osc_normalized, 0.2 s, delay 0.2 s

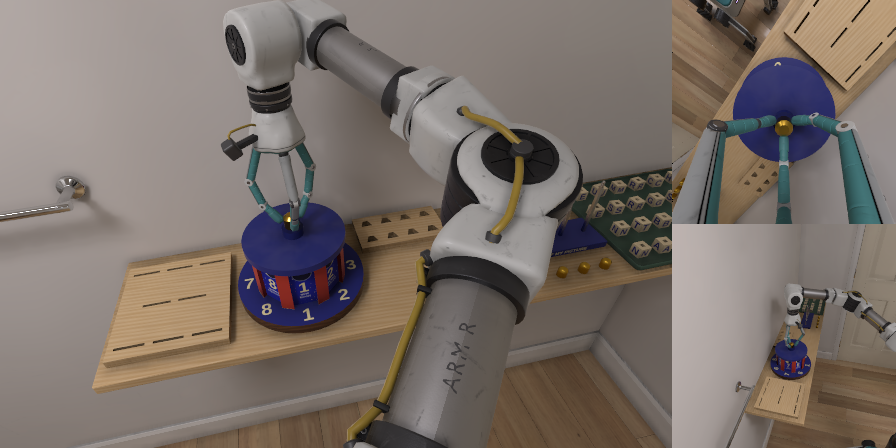R 650 -306 165, 0 0 -100, 100 7 0, 27, tips 0 -20 199, 17 10 199, -17 10 199. Base. Camera 101 -262 592, 75 -17 -64, -27 -96 -7

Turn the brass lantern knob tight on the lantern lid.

[0.000, 0.000, 0.000, 0.001, 0.001, -0.237, 0.91, 0.000, 0.046, -0.023, -0.068, -0.039, -0.031, 0.088, -0.052, -0.031, 0.000, 0.000, 0.000]
